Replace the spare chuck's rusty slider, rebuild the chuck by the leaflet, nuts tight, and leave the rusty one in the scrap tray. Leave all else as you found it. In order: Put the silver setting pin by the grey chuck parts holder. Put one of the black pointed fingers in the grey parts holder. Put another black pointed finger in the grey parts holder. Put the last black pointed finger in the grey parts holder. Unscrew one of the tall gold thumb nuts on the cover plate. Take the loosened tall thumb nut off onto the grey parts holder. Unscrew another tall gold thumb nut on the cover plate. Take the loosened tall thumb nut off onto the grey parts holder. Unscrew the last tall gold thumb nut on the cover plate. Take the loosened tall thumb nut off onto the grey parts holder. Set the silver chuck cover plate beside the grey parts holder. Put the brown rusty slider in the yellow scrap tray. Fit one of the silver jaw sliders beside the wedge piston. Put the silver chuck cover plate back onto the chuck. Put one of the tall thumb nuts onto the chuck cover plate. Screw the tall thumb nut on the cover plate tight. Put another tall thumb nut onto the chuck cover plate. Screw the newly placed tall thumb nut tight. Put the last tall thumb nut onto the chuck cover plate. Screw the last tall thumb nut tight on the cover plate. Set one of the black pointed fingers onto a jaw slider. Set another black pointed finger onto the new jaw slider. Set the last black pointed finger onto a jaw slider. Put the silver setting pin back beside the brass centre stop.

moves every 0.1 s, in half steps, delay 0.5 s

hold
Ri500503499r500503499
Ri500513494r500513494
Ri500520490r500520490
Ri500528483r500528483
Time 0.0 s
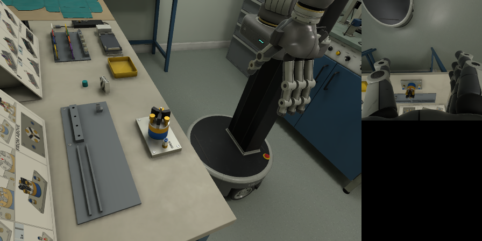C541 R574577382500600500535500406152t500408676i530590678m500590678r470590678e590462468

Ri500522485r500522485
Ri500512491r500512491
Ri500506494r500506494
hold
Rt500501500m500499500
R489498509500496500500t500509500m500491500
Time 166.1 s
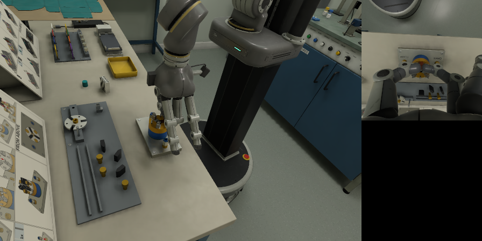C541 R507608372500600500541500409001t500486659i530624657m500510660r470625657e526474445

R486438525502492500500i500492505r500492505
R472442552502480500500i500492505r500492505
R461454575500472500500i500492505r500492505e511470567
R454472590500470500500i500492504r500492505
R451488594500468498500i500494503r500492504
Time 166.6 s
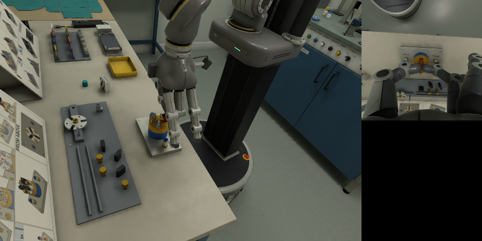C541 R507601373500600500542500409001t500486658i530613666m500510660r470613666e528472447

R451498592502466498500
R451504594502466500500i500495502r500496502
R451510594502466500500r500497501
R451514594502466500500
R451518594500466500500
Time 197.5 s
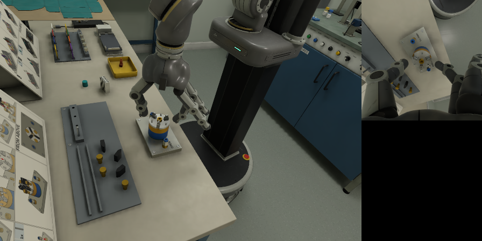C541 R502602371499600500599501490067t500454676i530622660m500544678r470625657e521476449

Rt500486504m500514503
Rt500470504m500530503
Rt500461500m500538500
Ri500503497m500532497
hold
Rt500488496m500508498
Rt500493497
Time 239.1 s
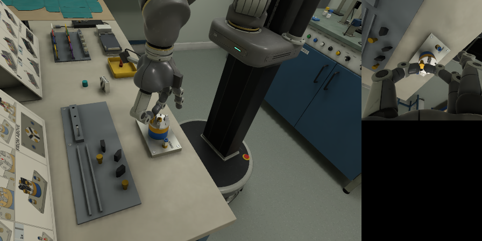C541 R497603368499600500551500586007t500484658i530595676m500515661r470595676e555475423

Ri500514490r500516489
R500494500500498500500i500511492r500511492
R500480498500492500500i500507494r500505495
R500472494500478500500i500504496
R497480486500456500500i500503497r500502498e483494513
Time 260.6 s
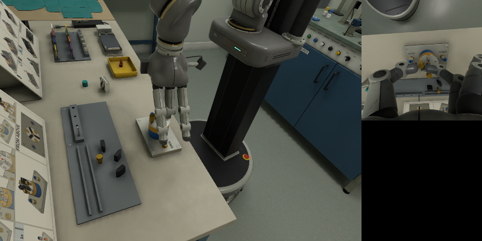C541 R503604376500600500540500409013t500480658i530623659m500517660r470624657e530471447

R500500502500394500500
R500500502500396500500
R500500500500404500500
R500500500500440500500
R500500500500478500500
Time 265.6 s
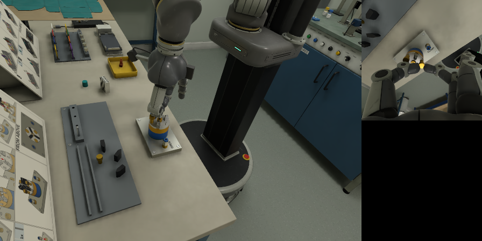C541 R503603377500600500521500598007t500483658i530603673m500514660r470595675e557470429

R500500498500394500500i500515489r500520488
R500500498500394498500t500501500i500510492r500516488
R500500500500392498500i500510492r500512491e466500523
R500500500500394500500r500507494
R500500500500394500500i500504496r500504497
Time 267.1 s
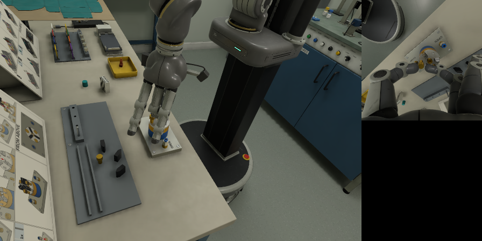C541 R503604376500600500479500402013t500481658i530620661m500517661r470623659e534470444

R500500502500394500500i500503497
R500500500500394500500i500503497
R500500500502396500500i500504496
R500500500500398500500
R500500500500398500500i500506495
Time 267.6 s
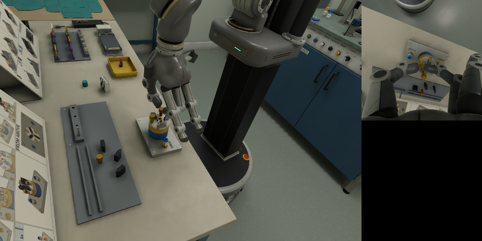C541 R503604376500600500574500432013t500481658i530618663m500517661r470623659e527471449

R500500502500402500500
R500500502500434500500
R500500500500476500500i500505496
R500500500i500505496
Ri500505496
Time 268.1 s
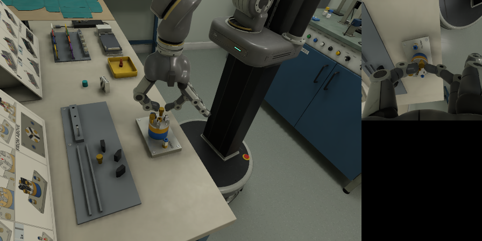C541 R503604376500600500596500528013t500481658i530615665m500517661r470623659e520475453

Rt500502500i500504496m500497500r500502498
R500500500500508500500t500505500i500503497m500494500
R500500500500518500500
R500500500500548500500t500504500m500498500
R500500500500582500500t500500499m500497498e513494491
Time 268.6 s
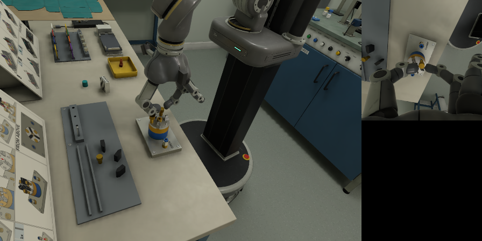C541 R503604377500600500578500563013t500481658i530621660m500517661r470623659e516476455

R500500498500600500500t500502498i500497503m500494496r500501499
R500500498500606500500i500493506r500498502
R500500498500606500500t500503498m500494497r500496503
R500500498500606500500i500494505r500496503
R498500498500608500500i500493505r500496503
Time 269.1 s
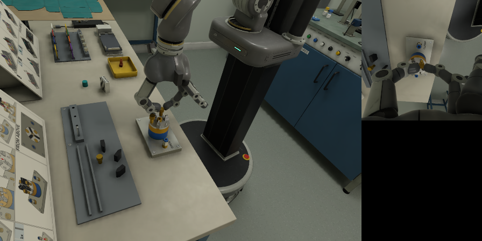C541 R503603377500600500592500538008t500484659i530624657m500515661r470622660e518475454

R498500498500608500500t500504497i500492506m500493497r500498501
R498500498500606500500t500505497i500492506m500492497r500499501
R498500500500606500500i500492505r500499501
R498500500500606500500i500494504r500499500
R498500500500606500500
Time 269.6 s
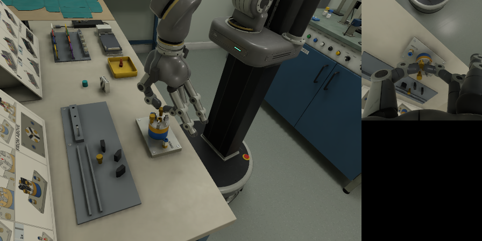C541 R503604376500600500581500441007t500483658i530617663m500514660r470614666e524473450

R498500500500606500500i500495503r500498501
R498500500500606500500i500496502r500494504
R500500500500606500500r500492504
R500500500500606502500i500498501r500494503
R500500500500606502500i500497501
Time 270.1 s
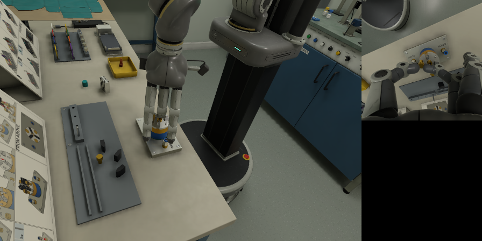C541 R503604376501600500489500401007t500483658i530606671m500513660r470609670e531470445

R500500500500608500500r500496502
R500500500500608500500i500497501r500495502
R500500500500606500500t500506496i500496502
R500500500500606500500i500496502r500496501
R500500498500606500500
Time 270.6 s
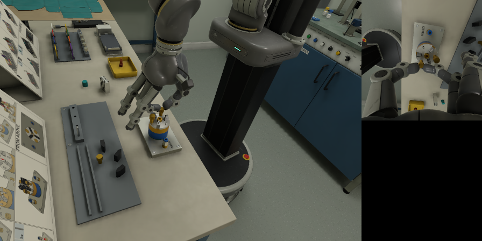C541 R502603376500600500409500459007t500482658i530602674m500513660r470601674e539469441

R500500498500606500500
R500500498500606500500
R500500498502606500500
R500500498502606500500e523506482
R500502498500606500500
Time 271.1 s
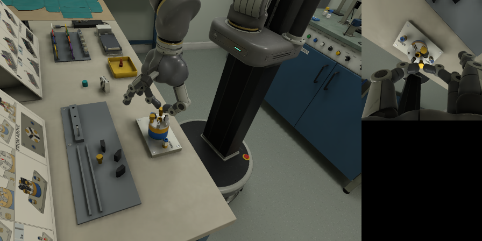C541 R502604377500600499419500558007t500483658i530596676m500513660r470595676e546469436

R500502500500604500500
R500500500500574500500
R500500498500530500500
hold
hold
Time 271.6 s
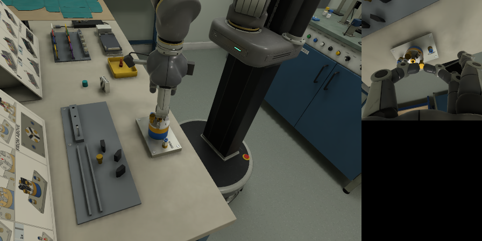C541 R503603377500600500509500600007t500483658i530595676m500514661r470594676e554470431

R500502500502488500500t500503498m500494497
R500502500502474500500t500501499m500498499
R500502500500440500500t500499500m500501500
R498502500500408500500t500497500m500503500
R498502500500394500500t500496500m500503500
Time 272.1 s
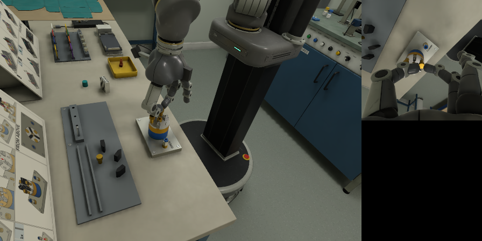C541 R503603377500600500551500586007t500484658i530595676m500514661r470594676e558471428

R500500500500392500500t500497500i500502499m500503500r500502499
R500498502500394500500t500499500i500512494r500512494
R500498500500394498500i500517491r500516491
R498500500500392498500i500516490m500500499r500521488
R498500500500394500500i500514490
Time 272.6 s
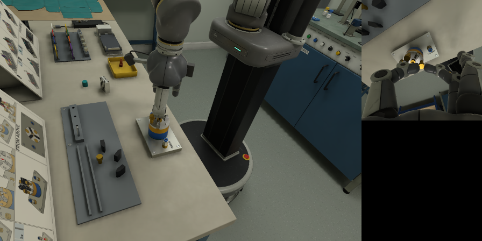C541 R502604377500600500499500600010t500482658i530595676m500516661r470594676e555470430

R500500500500394500500i500511491r500511492
R502500500500394498500i500511491r500508494
R500500500500394498500
R500500500500394500500
R500500500500394500500r500502498
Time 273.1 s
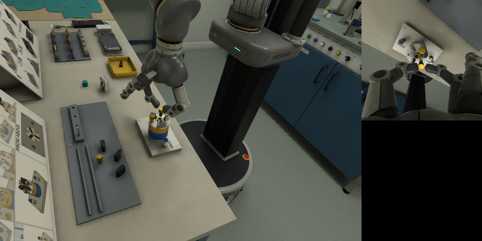C541 R502604377500600500413500549014t500480658i530611667m500518660r470614666e547469435

R500500498500394498500i500501499r500501499
R500500500500394498500
R500500500500394500500
R502500500500394500500e467506518
R502500500500394500500
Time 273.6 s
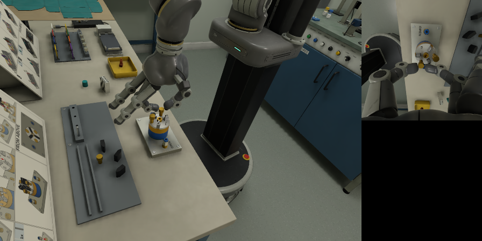C541 R502604376500600500413500450014t500480658i530624658m500517660r470624658e540469440

R500500500500394500500
R500500500500394500500
R500500500500394500500
R500500502500394500500
R500500502500394500500
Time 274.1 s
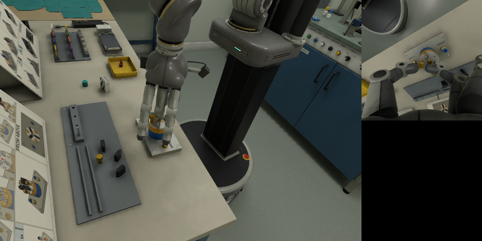C541 R503604376500600500499500400014t500480658i530624657m500517660r470625657e532470445

R500500502500394500500
R500500502500396500500
R500500500500398500500
R500500500502400500500
R500500500502402500500
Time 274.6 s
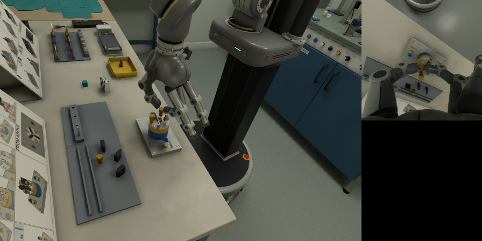C541 R503604376500600500586500449014t500480658i530624657m500517660r470625657e525472450

R500500500500434500500
R500500500500476500500
hold
hold
Rt500502500m500498500
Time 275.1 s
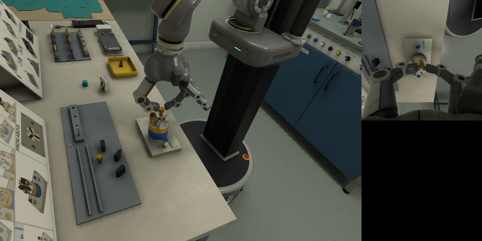C541 R503603376500600501589500546014t500480658i530624657m500517660r470625657e518475454

Rt500505500m500495500
hold
Rt500504500m500495500
Rt500499500m500499500
Rt500503498i500497503m500493496r500496503
Rt500506496i500494505m500488493r500493506
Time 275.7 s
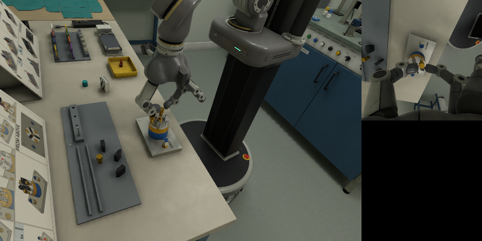C541 R503604376500600501578500563013t500481658i530624657m500517660r470625657e516477455

Rt500508495i500493506m500486491r500493506
Ri500492506r500492506
R500500500500508500500t500509495i500492506m500485491r500492506
R500500500500518500500i500492506r500492506
R500500500500548500500i500492505r500492505
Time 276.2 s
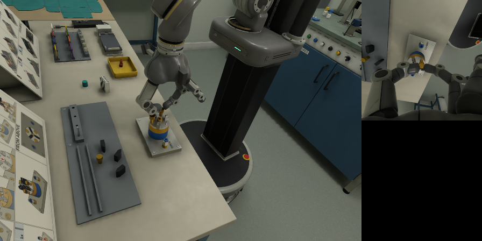C541 R503603376500600501578500563007t500483658i530623658m500514660r470622659e516477455

R500500500500582500500i500492505r500492505
R500500500500600500500i500492505r500492505
R500500500500606500500i500492505r500492505
R500500500500606500500i500492504r500493504
R500500498500606500500i500493504r500496502
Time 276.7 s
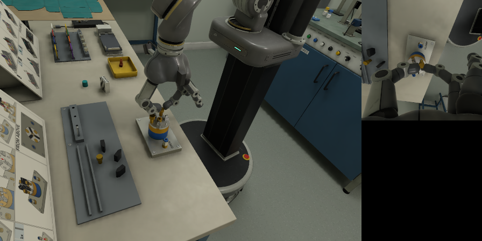C541 R503603376500600501585500553007t500484658i530612667m500514660r470611668e516476455

R500500498500608500500
R500500498500606500500i500496502r500498501
R500500498500606500500
R500500498500606500500
R500500498500606500500
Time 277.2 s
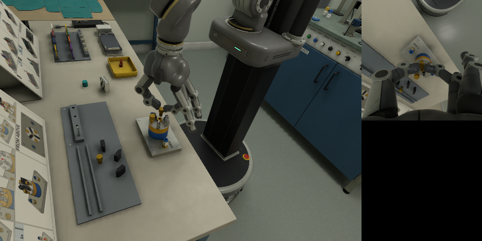C541 R503603376500600501591500459007t500484658i530600674m500514660r470600675e523473451

R498500498500606502500
R498500498500606502500
R498500498500606500500
R498500498498606500500e519498489
R498500498500606502500
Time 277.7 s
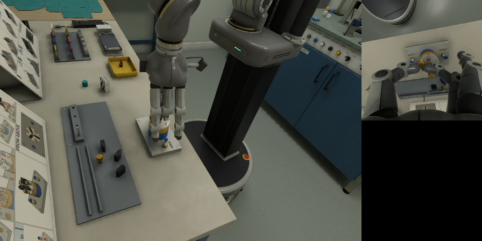C541 R503603376501600500510500401007t500484658i530595676m500514660r470597676e530471446

R498500498500608502500
R498500498500608500500
R498500498500606500500
R498500498500606502500
R498500498500606502500
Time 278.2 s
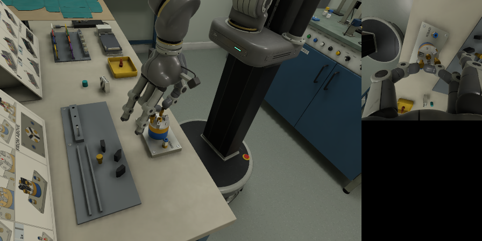C541 R503604377501600500419500441007t500483658i530595676m500514660r470597676e537469442

R498500498500606500500
R498500498500606500500
R498500498500606502500
R500500500502608502500
R502500502502608500500
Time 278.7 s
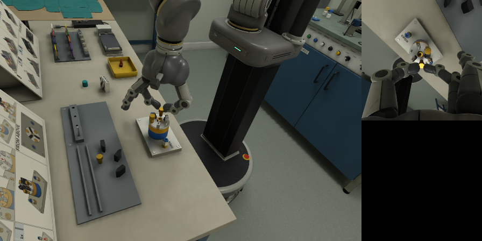C541 R503604377500600500408500540007t500483658i530595676m500514660r470597676e545469437

R502500500500606500500
R502500500500604500500e525506484
R502500500500574500500
R502500498500530500500
hold
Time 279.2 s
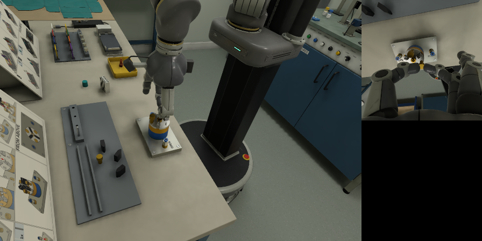C541 R502604377500600500489500599006t500484658i530595676m500514660r470597676e552469432

hold
Rt500506497m500490495
Rt500501499m500497499
Rt500499500m500501500
Rt500497500m500503500
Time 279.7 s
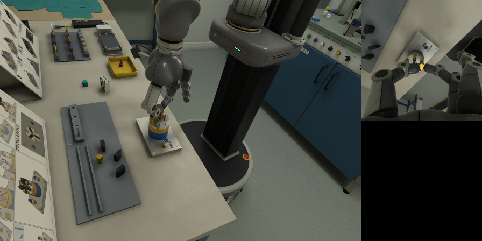C541 R502604377500600500551500586007t500484658i530595676m500514661r470597676e558470428

Rt500495500m500504500
hold
Ri500515492r500513492
R500500502t500499500i500519489r500517490
Ri500519489m500500499r500516490
Ri500516489r500515489
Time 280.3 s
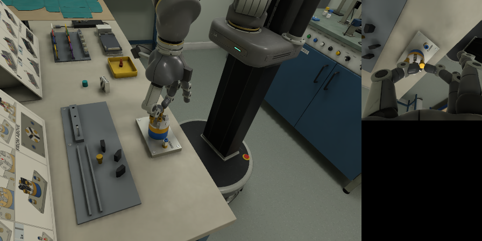C541 R503603376500600500551500586010t500483658i530595676m500516661r470597676e558471428

R500494500i500512491r500511491
R498474498500494500500r500509493
R496460496500484500500i500504496r500505496
R491462491500462500500i500503497
R485472485502440500500i500503497
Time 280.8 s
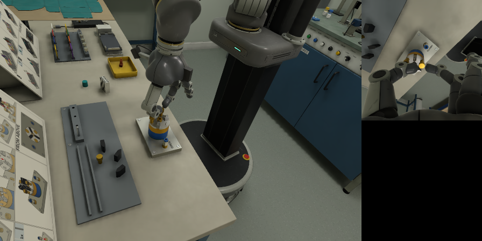C541 R503604377500600500550500586015t500479658i530615665m500518660r470613666e558471428

R481484481502426500500i500505496
R480492479500418500500
R480496479500416500500i500503497
R478500480500416500500
R478504480498416498500
